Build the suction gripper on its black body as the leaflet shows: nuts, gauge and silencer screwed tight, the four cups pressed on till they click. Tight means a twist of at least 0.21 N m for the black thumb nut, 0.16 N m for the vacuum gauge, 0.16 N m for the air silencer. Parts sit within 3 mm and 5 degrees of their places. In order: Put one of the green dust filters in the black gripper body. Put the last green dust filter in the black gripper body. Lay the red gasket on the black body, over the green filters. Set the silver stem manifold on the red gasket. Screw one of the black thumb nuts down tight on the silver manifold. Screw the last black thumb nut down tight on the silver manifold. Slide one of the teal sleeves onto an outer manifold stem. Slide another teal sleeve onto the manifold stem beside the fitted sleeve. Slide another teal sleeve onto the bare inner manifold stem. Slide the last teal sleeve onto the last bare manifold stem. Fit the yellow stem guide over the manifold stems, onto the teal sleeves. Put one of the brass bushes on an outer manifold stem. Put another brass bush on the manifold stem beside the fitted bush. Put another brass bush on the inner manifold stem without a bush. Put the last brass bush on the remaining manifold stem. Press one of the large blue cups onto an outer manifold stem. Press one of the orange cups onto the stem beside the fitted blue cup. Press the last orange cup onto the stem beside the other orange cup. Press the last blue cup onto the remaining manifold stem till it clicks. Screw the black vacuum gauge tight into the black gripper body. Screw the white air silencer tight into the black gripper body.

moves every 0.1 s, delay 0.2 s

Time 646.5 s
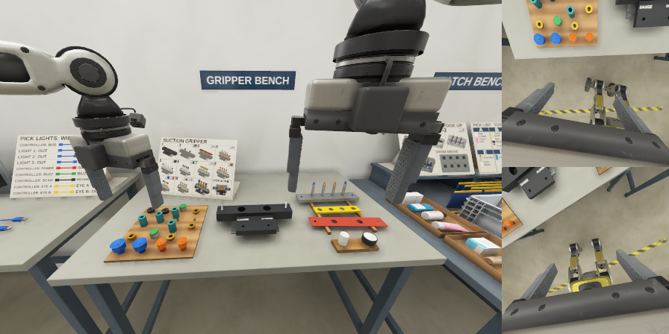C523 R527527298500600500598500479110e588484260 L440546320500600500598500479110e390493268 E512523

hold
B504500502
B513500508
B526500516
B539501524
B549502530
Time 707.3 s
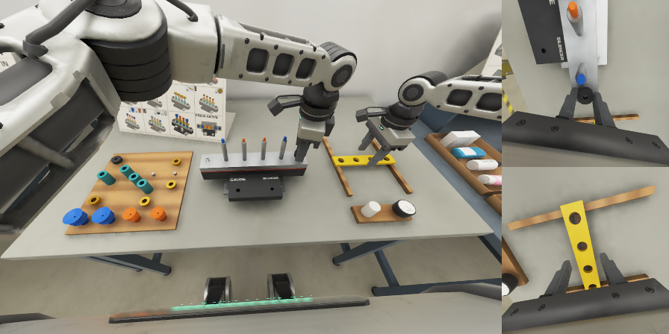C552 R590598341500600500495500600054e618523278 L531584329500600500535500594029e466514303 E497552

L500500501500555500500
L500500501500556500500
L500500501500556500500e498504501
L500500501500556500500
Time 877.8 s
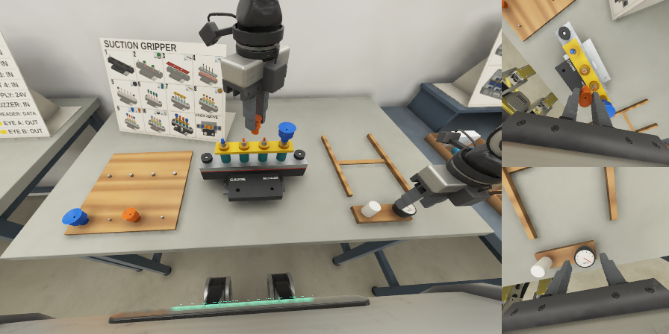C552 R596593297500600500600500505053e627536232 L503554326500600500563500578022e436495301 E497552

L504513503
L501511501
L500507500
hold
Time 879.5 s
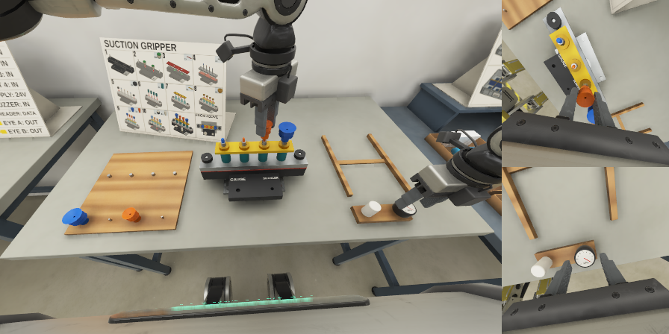C552 R596593297500600500600500505053e627536232 L507561328500600501560500580028e439499302 E497552

hold
hold
hold
L500504500
L500507500
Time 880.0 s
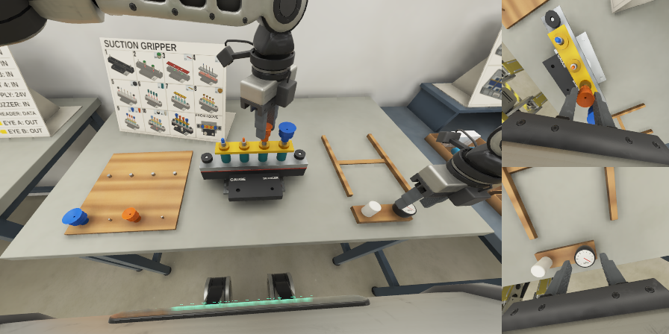C552 R596593297500600500600500505053e627536232 L507563328500600501560500580028e439499303 E497552

L500507500
L500508500
L500510500499500500500
hold
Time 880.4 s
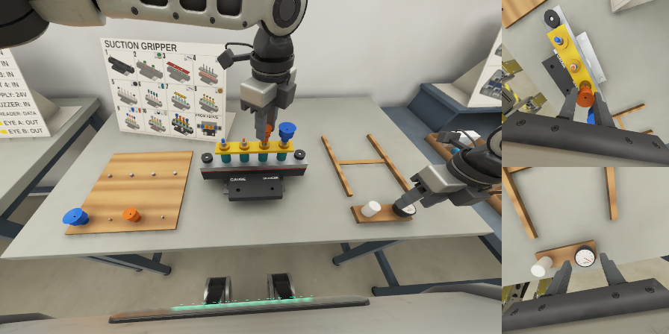C552 R596593297500600500600500505053e628536232 L507564328500600501560499580028e439500303 E497552

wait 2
L500507499
L500504499
L500501499
L500498499
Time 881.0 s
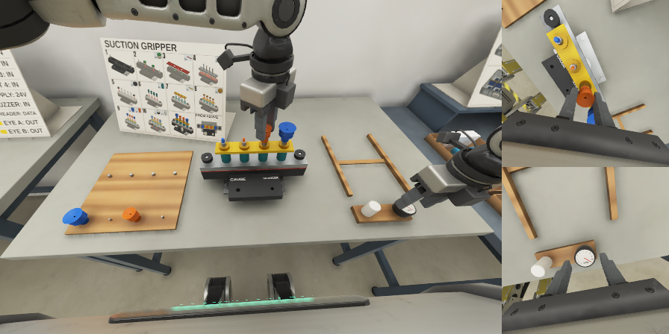C552 R596593297500600500600500505053e627536232 L507564328500600501560499580028e439500303 E497552

hold
hold
L500500500500500500500
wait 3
L500500500500500500513
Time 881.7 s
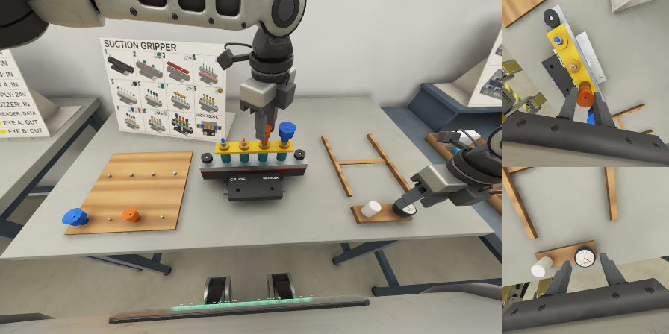C552 R596593297500600500600500505053e627536232 L507564328500600501560499580028e439500303 E497552

hold
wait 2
L500496500
L500485499
L499478499
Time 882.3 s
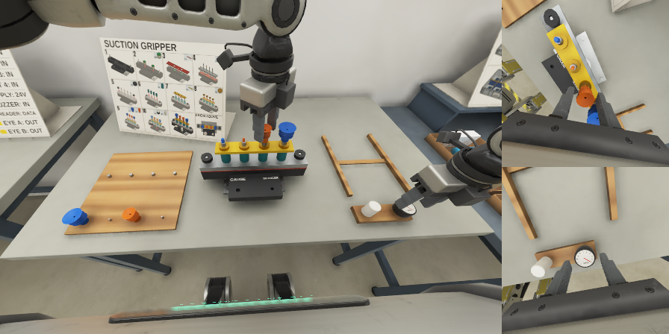C552 R596593297500600500600500505053e627536232 L507564328500600501560499580041e439500303 E497552

L496480499499501500500
L490486496
L477492490500501500500
L464498484500502500500
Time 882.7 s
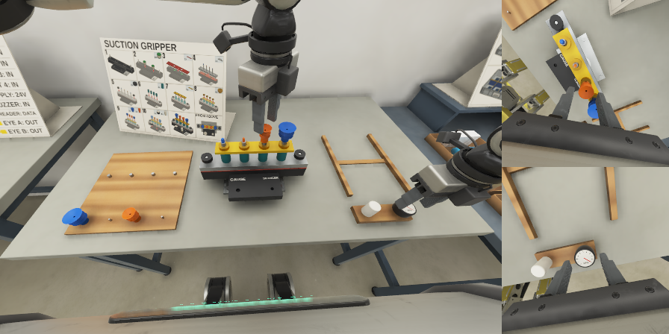C552 R596593297500600500600500505053e627536232 L505556327500600500561500579041e437497301 E497552

L455503481500503500500e453496487
L451508479500503500500
L450511478500503501500
L449513478499503501500
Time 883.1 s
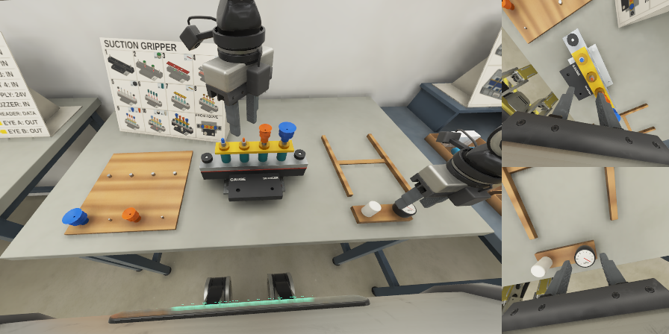C552 R596593297499600500600500505053e627536232 L489555320501600501563499577041e418495296 E497552

L450514479499503500500
L450516479499503500500e454512471
L451518479500503501500
L452519478500503501500
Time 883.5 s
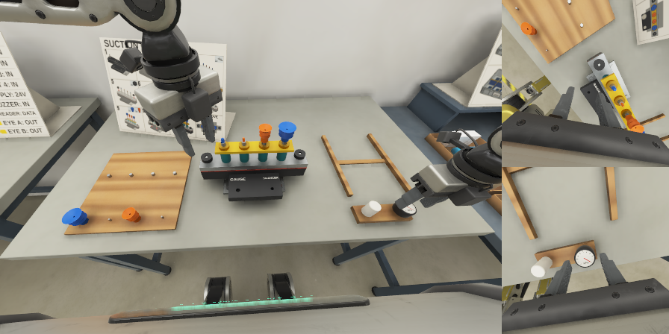C552 R596593297499600500600501505053e627536232 L468561311501600500567499574041e397500285 E497552

L452521479499503501500
L452523480499503500500
L454525480
L457527481500502501500
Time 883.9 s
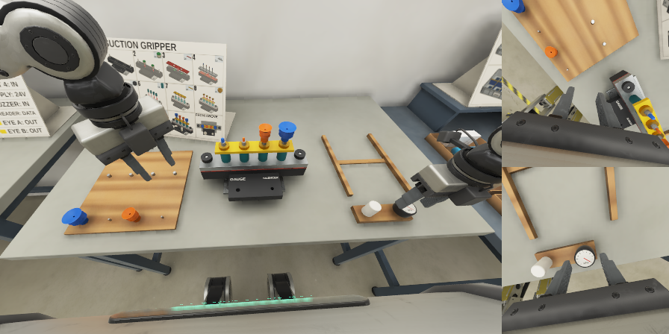C552 R596593297499600500600501505053e627536232 L447569302501600500570499571041e379510268 E497552

L462530483500503501500
L469531486
L480528492
L490523496500501501500
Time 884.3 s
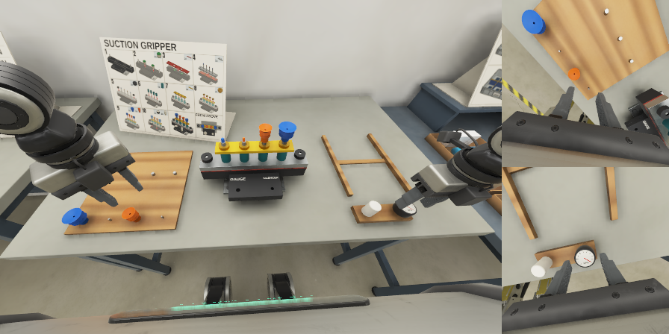C552 R596593297499600500600501505053e627536232 L429582294501600500573499569041e370521249 E497552

L497517499
L499511500500500500500
L500505500
hold
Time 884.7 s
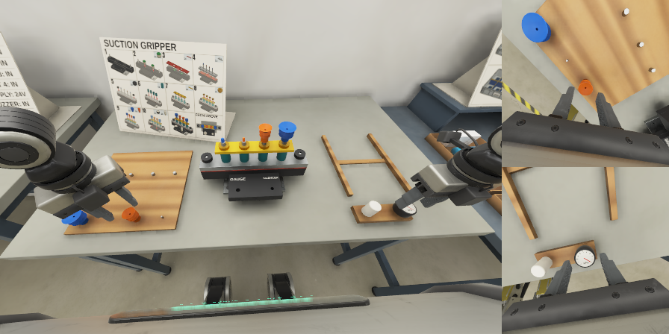C552 R596593297500600500600500505053e627536232 L425590292500600500573500568041e370524247 E497552

hold
hold
hold
L500509501e501497503
L500517501
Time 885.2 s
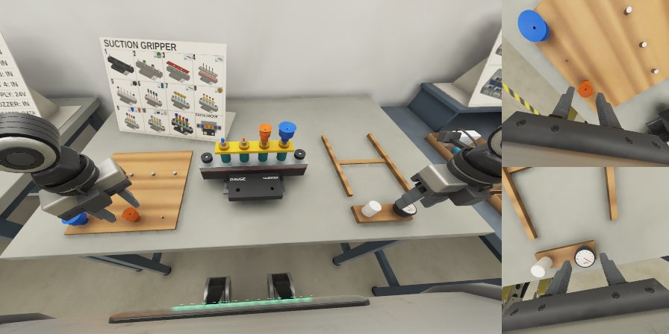C552 R596593297500600500600500505053e627536232 L425592292500600500573500568041e370524247 E497552

L501518500
L501515499
L500508500
hold
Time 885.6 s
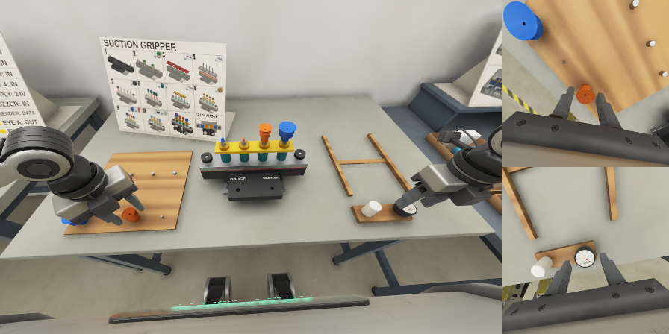C552 R596593297500600500600500506053e627536232 L425599292500600500573500568041e370524250 E497552

L500500500
L500500500500500500479
hold
hold
hold
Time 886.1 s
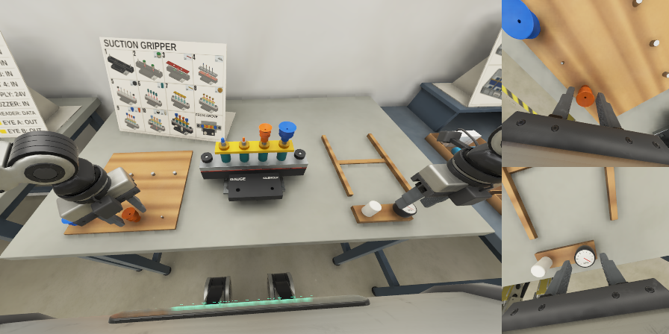C552 R596593297500600500600500505053e627536232 L425599292500600500573500568028e370524250 E497552

hold
hold
hold
L500490500500500500496
L501480501
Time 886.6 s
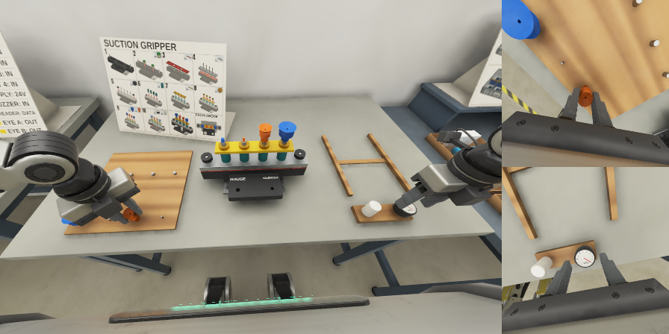C552 R596593297500600500600500505053e627536232 L425599292500600500573500568023e370524250 E497552

L506474503
L513471506
L525468512
L534466517
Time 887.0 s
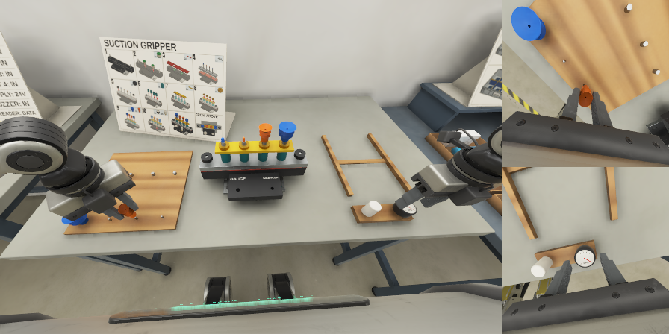C552 R596593297500600500600500505053e628536232 L427590293500600500573500568022e371521251 E497552

L540466520e523471546
L542468521
L543471522
L544473522
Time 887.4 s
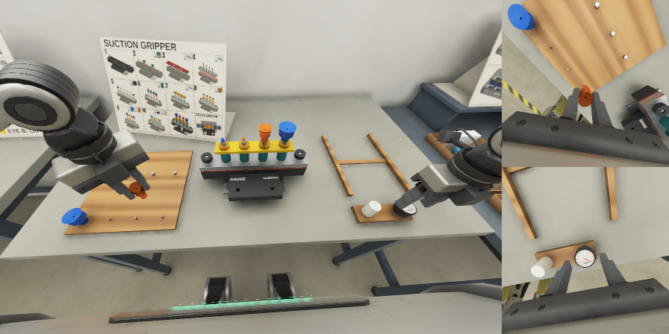C552 R596593297500600500600500505053e627536232 L442576301500600500573500568022e380510270 E497552

L544474523
L545475523e540480531
L546478523e543481528
L547480523
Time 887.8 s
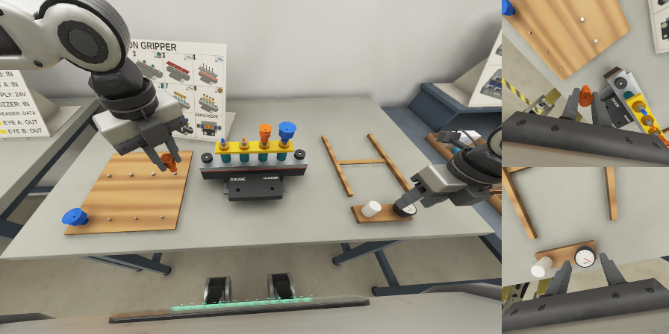C552 R596593297500600500600500505053e627536232 L461564310500600500573500568022e396501286 E497552

L546482523
L545486523
L540492520
L532499516
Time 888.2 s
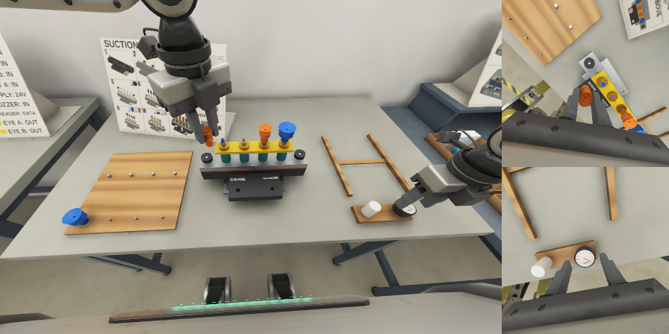C552 R596593297500600500600500505053e627536232 L479556319500600499573500568022e411497294 E497552

L521506511
L512511507
L505513503e505503502
L501512501
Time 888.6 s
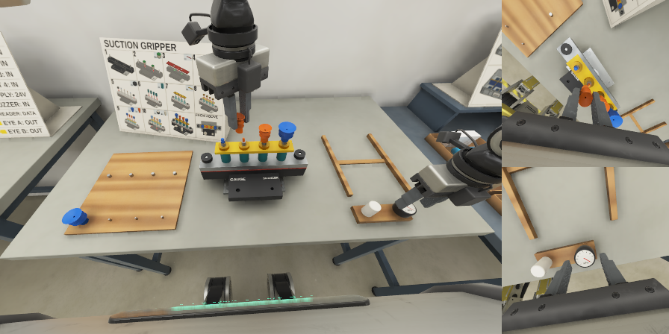C552 R596593297500600500600500506053e627536232 L493556327500600500573500568023e427498300 E497552

L500507500
hold
L499500500500500500492
hold
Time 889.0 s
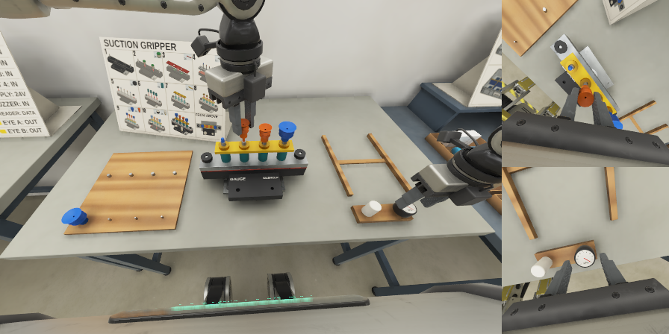C552 R596593297500600500600500505053e627536232 L494560327500600500573500568026e427499301 E497552

hold
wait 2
L500503500
L500505500
L500506500
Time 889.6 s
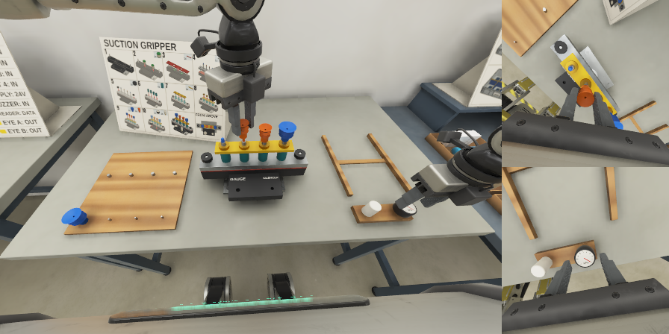C552 R596593297500600500600500505053e627536232 L494560327500600500573500568028e427499301 E497552

L500506500
hold
hold
hold
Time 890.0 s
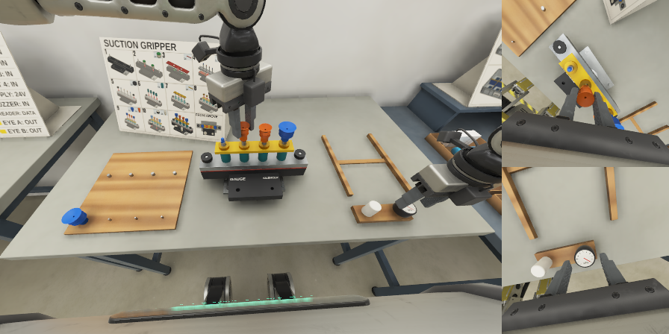C552 R596593297500600500600500505053e627536232 L494562327501600500573500568028e427500301 E497552

L500504500
L500507500
L500507500
L500508500
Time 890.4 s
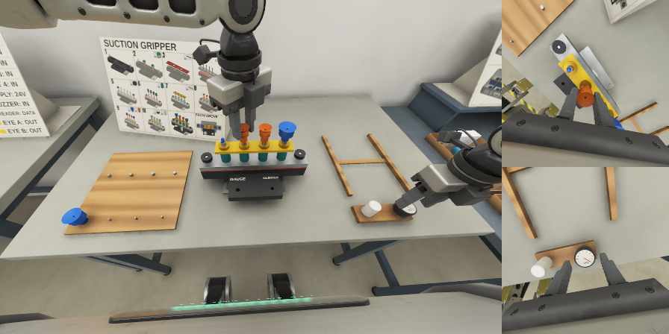C552 R596593297500600500600500505053e627536232 L494563327501600500573500568028e427501301 E497552

L500510500
hold
L499510500
L499509500
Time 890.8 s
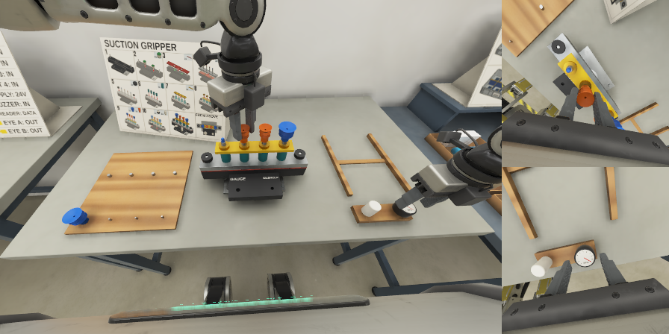C552 R596593297500600500600500505053e627536233 L494564327501600501573499568028e427501302 E497552

L499507500
L499504500
L499501500
L499498500
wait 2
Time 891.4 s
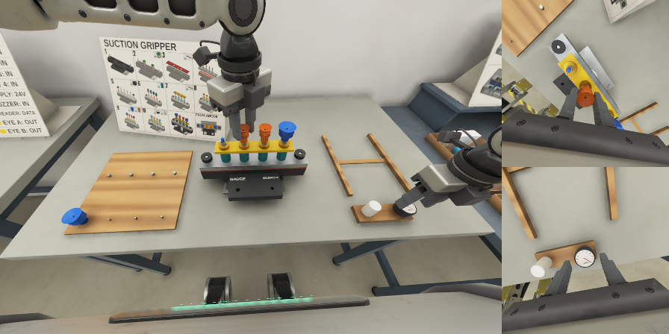C552 R596593297500600500600500505053e627536232 L494563327501600500573499568028e427501301 E497552

L500500500500500500500
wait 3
L500500500500500500513
hold
hold
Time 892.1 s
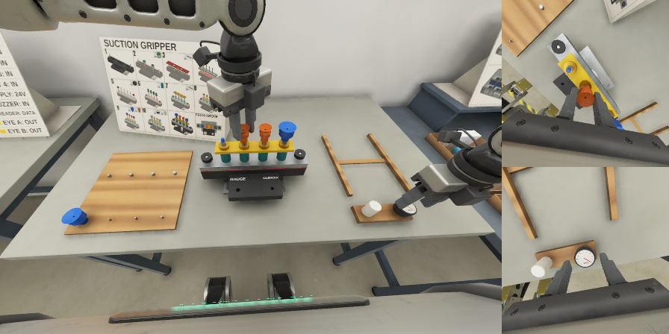C552 R596593297500600500600500505053e627536232 L494563327501600500573499568041e427501301 E497552

hold
L500496500
L500486500
L499479500500500501500
L497481499
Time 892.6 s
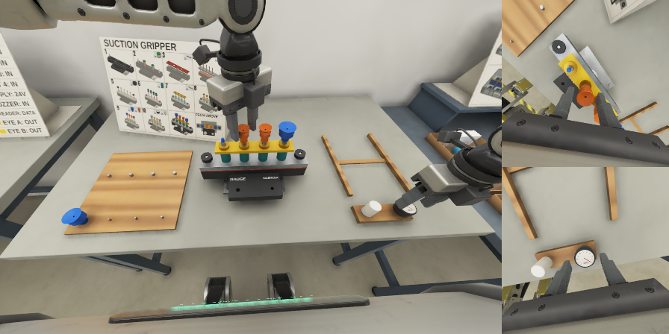C552 R596593297500600500600500505053e627536232 L494561327501600500573499568041e427500301 E497552

L491486496
L478491492
L465496488500500500503
L456501485e457500482
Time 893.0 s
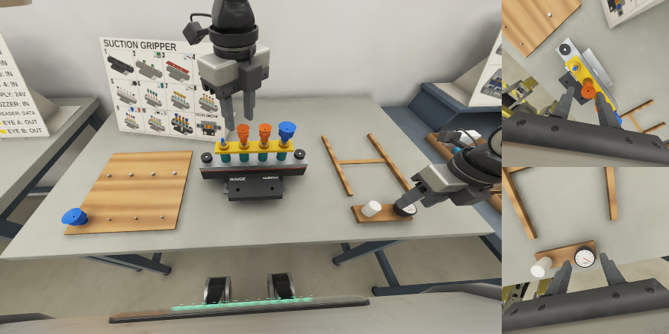C552 R596593297500600500600500505053e627536232 L489554325500600500573500568041e422497299 E497552

L451504483e454502478
L450507482499500500500e454506475
L450509482
L450510482
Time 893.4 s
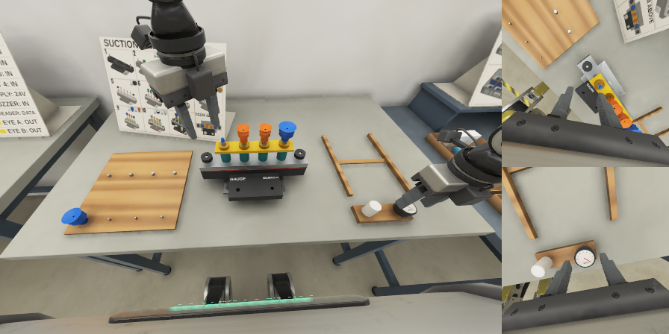C552 R596593297499600500600500505053e627536232 L469556318500600501573499568044e403498289 E497552

L450510482500500500503
L450512483
L451513483499500501500
L451514482
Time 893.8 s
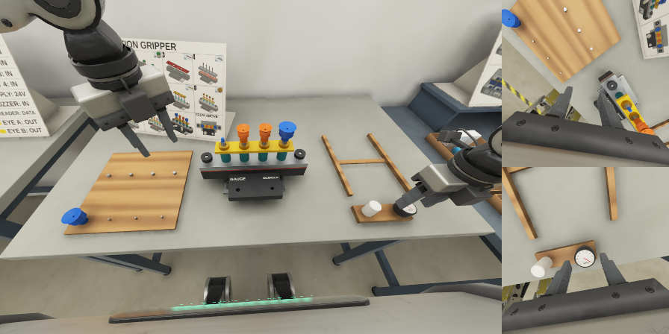C552 R596592297499600500600501505053e627536232 L447560311501600501573499568047e384505274 E497552

L451515482e473520454
L452516483
L452516483500500501504
L452518483
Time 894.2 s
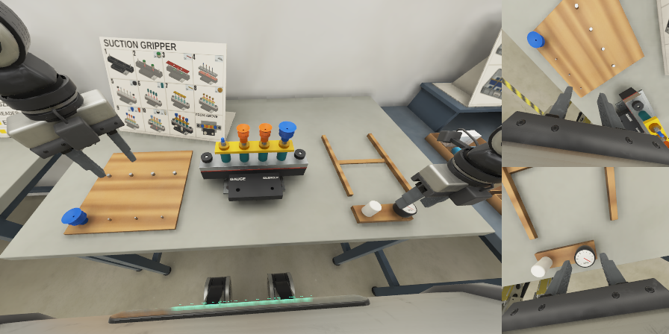C552 R596593297499600500600501505053e627536232 L426567303501600500573499568047e372515255 E497552

L453520483
L454523484
L457525485
L462526487
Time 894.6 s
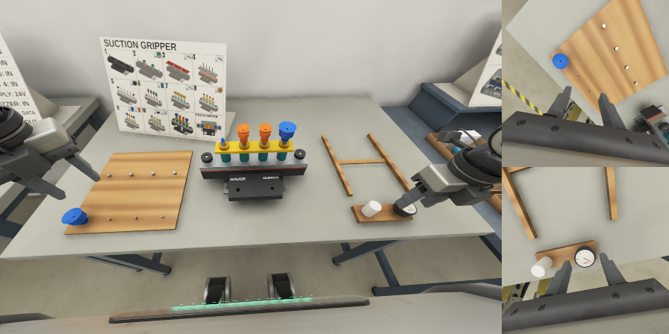C552 R596593297499600500600501505053e627536232 L406575296500600500573500568051e368526234 E497552

L470526490
L481524494
L491521497e502506494
L497516499
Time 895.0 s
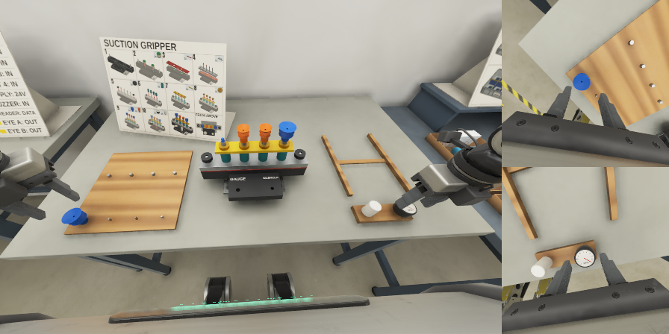C552 R596593297500600500600500505053e628536232 L393586291500600500573500568051e369531223 E497552

L499510500
L500505500
hold
hold
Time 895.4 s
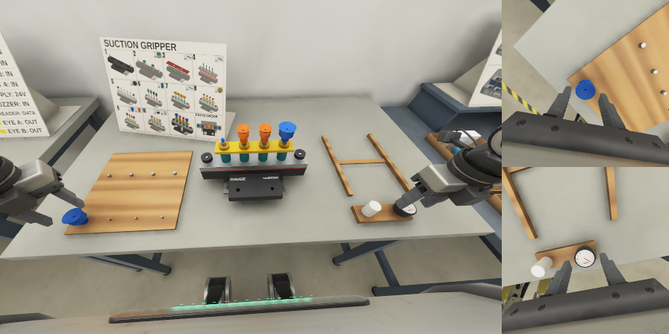C552 R596593297500600500600500505053e627536232 L392592291500600500573500568051e369532222 E497552

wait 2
L501509500
L501517500
L500518500
L500515500
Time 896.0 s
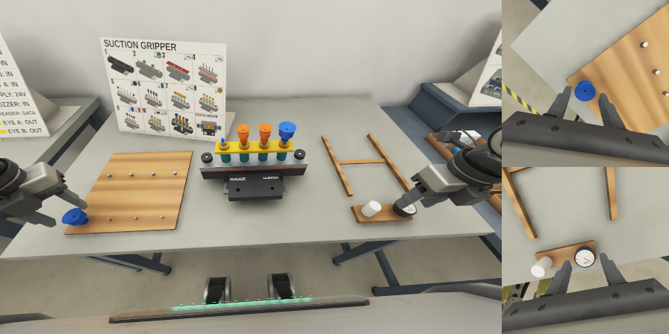C552 R596593297500600500600500505053e627536232 L392595291500600500573500568051e369532223 E497552

L500508500
hold
hold
L500500499500500500479
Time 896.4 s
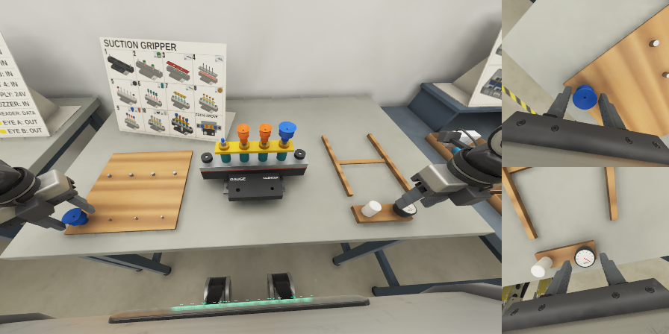C552 R596593297500600500600500505053e627536232 L392599291500600500573500568051e369531224 E497552

hold
L500500500
hold
hold
hold
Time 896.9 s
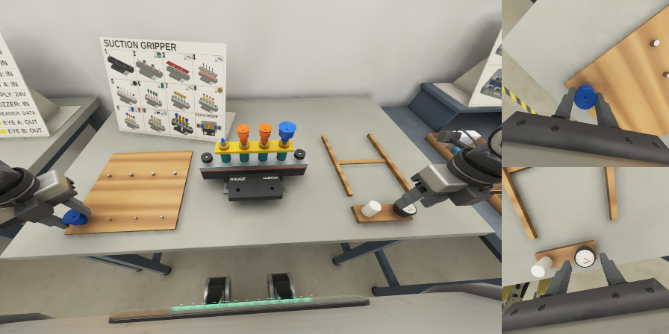C552 R596593297500600500600500505053e627536232 L392599291500600500573500568034e369531223 E497552

hold
L500490500500500500497
L501480501
L506474503
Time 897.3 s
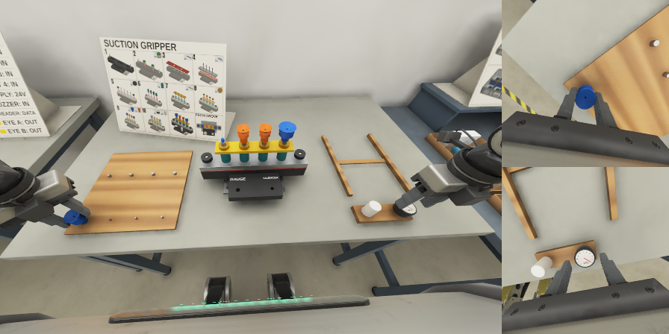C552 R596593297500600500600500505053e628536232 L392598290500600500573500568032e369531223 E497552

L513472505
L525469510
L536469514
L543471517
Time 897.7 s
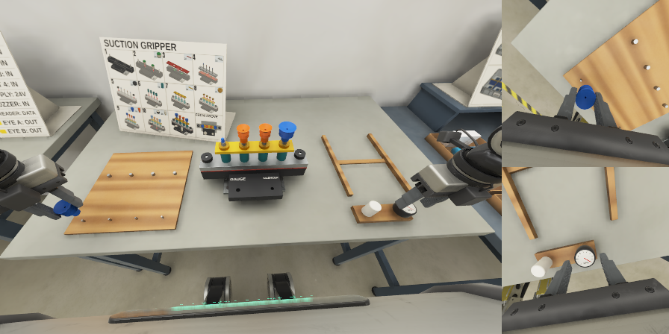C552 R596593297500600500600500505053e628536232 L398585293500600500573500568031e369530227 E497552

L546474518
L548476519500500499500
L548478520e513472550
L549480520e518469549
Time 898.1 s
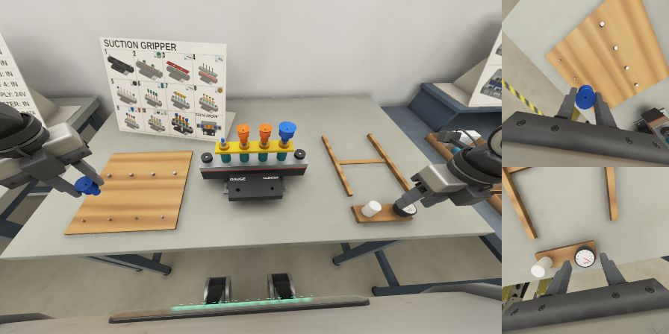C552 R596593297500600500600500505053e627536232 L418574301500600500573500568031e370521247 E497552

L549481520
L550483520
L550484520
L550485520
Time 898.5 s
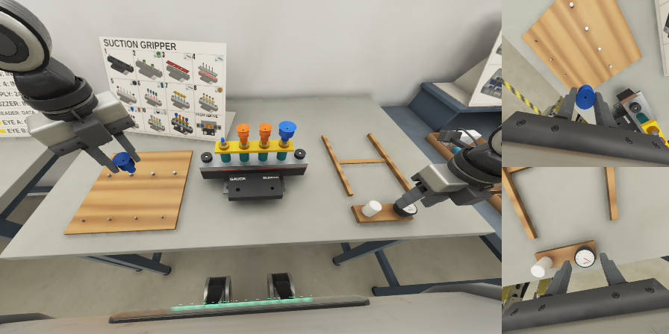C552 R596592297500600500600500506053e627536232 L439565310500600500573500568031e380508268 E497552

L551486520
L551487520e542483535
L550489520e543485530
L547491519
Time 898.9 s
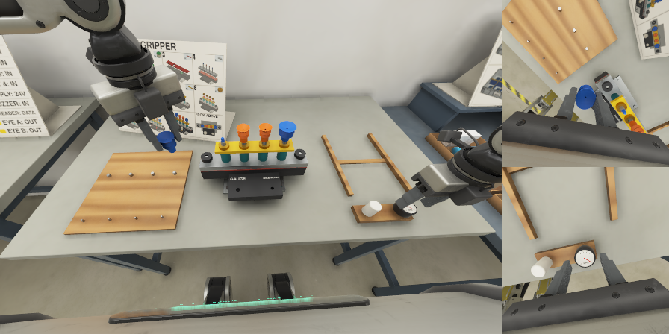C552 R596592297500600500600500505053e627536232 L461559318500600500573500568031e397501286 E497552

L542494517
L531499512
L520503508
L510507505
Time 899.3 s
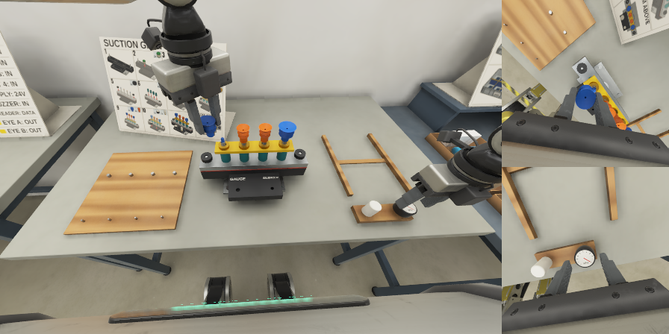C552 R596593297500600500600500505053e627536232 L479556325500600500573500568031e413498295 E497552

L503510502
hold
L499502500
L500500500
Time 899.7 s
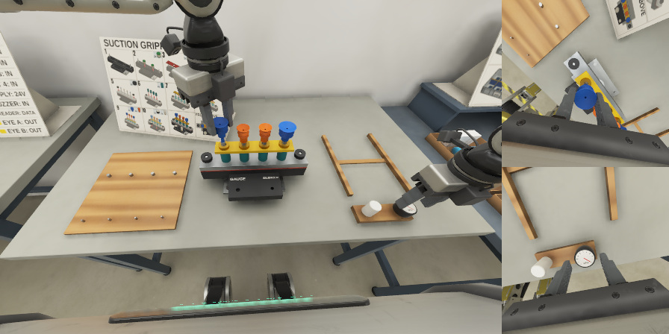C552 R596592297500600500600500505053e627536232 L481560326500600500573500568036e416500297 E497552

L500500500500500500492
hold
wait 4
R499506500 L500501500
R499511499 L501502500
